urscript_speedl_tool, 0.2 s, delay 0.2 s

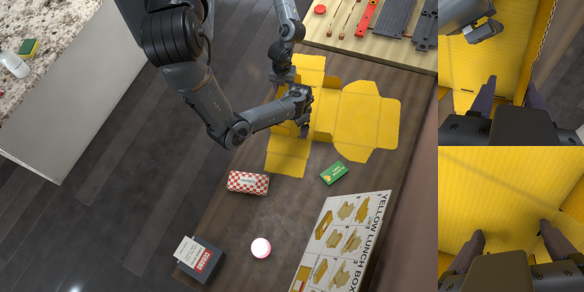R 108 1200 684, 0 100 0, 33 0 -94, 94. L 67 1142 821, 6 100 -2, -96 6 27, 49. Base. Camera 2015, -15 88 45, 99 17 0

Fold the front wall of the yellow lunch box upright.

speedl(in_tool([0.000, 0.000, 0.000, 0.00, 0.00, 0.00]), a=5) # right
rq_move(0) # right
speedl(in_tool([-0.001, 0.032, 0.004, -0.09, 0.01, -0.04]), a=5) # left
rq_move(254) # left
set_base([0.000, 0.000, 0.00])
